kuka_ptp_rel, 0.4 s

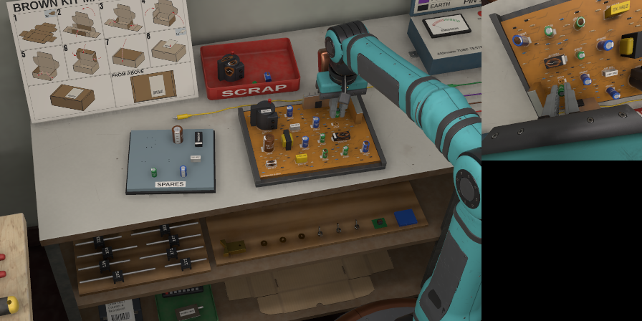R joints -12 -5 115 0 70 11, 575 112 865, 0 1 -100, -2 100 1, 11. Camera -687 559 2287, 62 -10 -77, -16 -99 1

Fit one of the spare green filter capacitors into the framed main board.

PTP_REL {A1 -0.05, A2 0.52, A3 1.56, A4 0.00, A5 -2.08, A6 0.03}
GRIP(0.0)
